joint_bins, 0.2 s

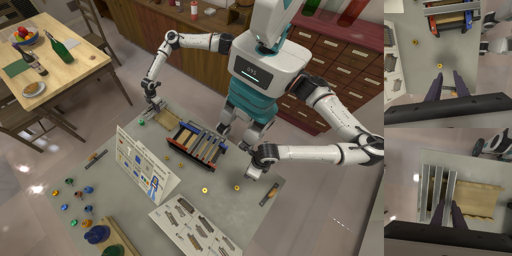R joints 92 59 -119 76 98 -63 9, 493 -447 47, 0 0 -100, -10 99 0, 21. L joints 105 58 -108 108 -84 83 -28, 441 285 193, 0 -1 -100, -97 -24 0, 33. Torso joints 399. Base. Camera 755 276 986, -31 -40 -86, -73 68 -5

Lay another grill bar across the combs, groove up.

141 129 131 145 124 115 143 0 128 128 128 128 128 128 128 66 128 128 128 128
